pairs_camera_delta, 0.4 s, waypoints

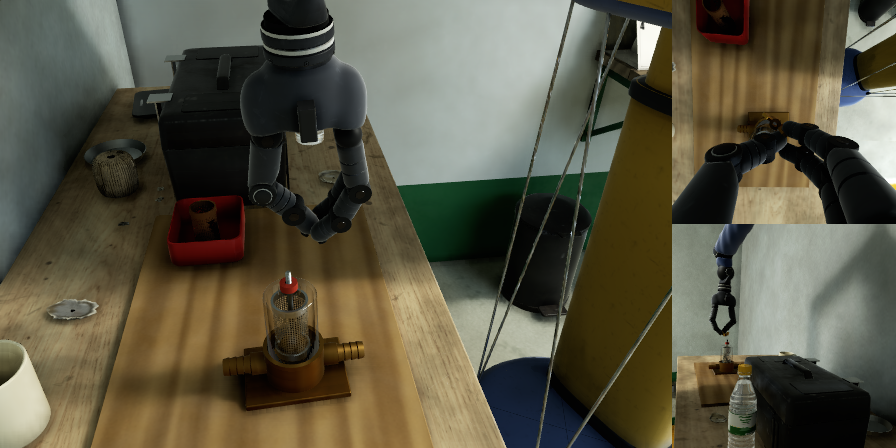R -22 -7 576, 5 76 65, 99 -11 6, 0, tips 0 -8 175, 15 7 178, -15 4 176. Camera 531, -1 -83 -56

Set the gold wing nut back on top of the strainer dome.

position x=-15 y=+37 z=-37 rotation rx=+0.2 ry=-0.1 rz=+0.0 grip=+1 thumb thumb_x=+0 thumb_y=+10 thumb_z=-5 index index_x=+0 index_y=-11 index_z=-5 middle middle_x=+0 middle_y=-6 middle_z=-3
